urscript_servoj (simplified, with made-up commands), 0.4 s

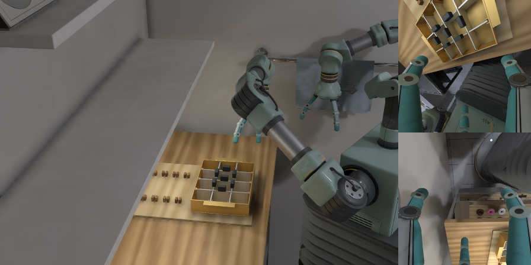R joints -18 144 27 121 -67 77 111, 370 -260 1021, 0 0 -100, 0 100 0, 142, tips 0 -82 147, 71 41 147, -71 41 147. L joints 123 3 -110 75 -107 145 -49, 436 59 1043, -27 39 -88, 50 -73 -47, 142, tips 0 82 147, 71 -41 146, -71 -41 147. Torso joints 250. Base. Camera -451 1290 1911, 60 -64 -48, -74 -67 -3
right: servoj([-0.3159, 2.5089, 0.4725, 2.1129, -1.1632, 1.3488, 1.9381])
right: rq_move(0)
right: set_thumb([0.000, -0.082, 0.147])
right: set_index([0.071, 0.041, 0.147])
right: set_middle([-0.071, 0.041, 0.147])
left: servoj([2.1467, 0.0577, -1.9161, 1.3171, -1.8683, 2.5358, -0.8487])
left: rq_move(0)
left: set_thumb([0.000, 0.082, 0.147])
left: set_index([0.071, -0.041, 0.146])
left: set_middle([-0.071, -0.041, 0.147])
set_torso([0.250])
set_base([0.000, 0.000, 0.0000])

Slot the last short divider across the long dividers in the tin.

right: servoj([-0.3149, 2.5085, 0.4724, 2.1135, -1.1632, 1.3489, 1.9382])
left: servoj([2.1497, 0.0563, -1.9165, 1.3182, -1.8604, 2.5361, -0.8449])
left: set_thumb([0.000, 0.083, 0.147])
